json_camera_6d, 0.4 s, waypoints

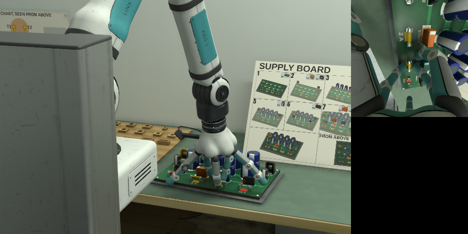R 111 158 1426, 11 89 45, 98 -18 12, 156, tips 0 -126 121, 29 -10 146, 9 12 148, -69 95 129, -14 -5 148. Base. Camera 607, -1 -96 -30
{"arm": {"position": [0.111, 0.158, 1.426], "rotation": [-0.192, -0.426, 0.884, 0.975, -0.182, 0.124], "gripper": 0.156, "thumb": [0.000, -0.126, 0.121], "index": [0.029, -0.010, 0.146], "middle": [0.009, 0.012, 0.148], "ring": [-0.069, 0.095, 0.129], "little": [-0.014, -0.005, 0.148]}, "base": [0.000, 0.000, 0.000]}

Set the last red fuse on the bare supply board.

{"arm": {"position": [0.111, 0.153, 1.424], "rotation": [-0.192, -0.426, 0.884, 0.975, -0.182, 0.124], "gripper": 0.154, "thumb": [0.000, -0.122, 0.125], "index": [0.029, -0.010, 0.146], "middle": [0.009, 0.012, 0.147], "ring": [-0.069, 0.094, 0.130], "little": [-0.014, -0.005, 0.147]}, "base": [0.000, 0.000, 0.000]}
